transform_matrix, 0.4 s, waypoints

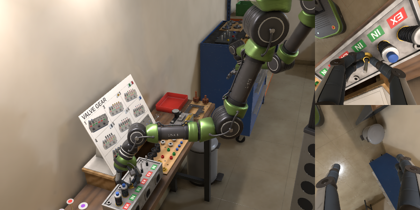R 559 -413 960, 27 -10 -96, 96 -1 27, 126, tips 0 -75 146, 12 74 147, -12 74 147. L 409 608 946, -3 -6 -100, 37 92 -6, 11, tips 0 13 144, 12 -15 147, -12 -15 147. Base. Camera -413 1164 1867, 64 -58 -50, -70 -71 -8
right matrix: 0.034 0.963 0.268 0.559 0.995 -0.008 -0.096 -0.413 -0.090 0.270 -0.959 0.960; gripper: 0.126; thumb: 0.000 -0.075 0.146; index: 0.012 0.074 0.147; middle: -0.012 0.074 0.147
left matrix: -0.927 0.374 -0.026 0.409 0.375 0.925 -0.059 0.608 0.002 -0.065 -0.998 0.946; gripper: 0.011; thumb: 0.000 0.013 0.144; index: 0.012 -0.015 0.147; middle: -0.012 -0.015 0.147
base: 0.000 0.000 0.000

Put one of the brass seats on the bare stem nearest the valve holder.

left matrix: -0.927 0.375 -0.025 0.409 0.376 0.925 -0.057 0.608 0.001 -0.063 -0.998 0.943; gripper: 0.000; thumb: 0.000 0.003 0.140; index: 0.012 -0.005 0.143; middle: -0.012 -0.005 0.143
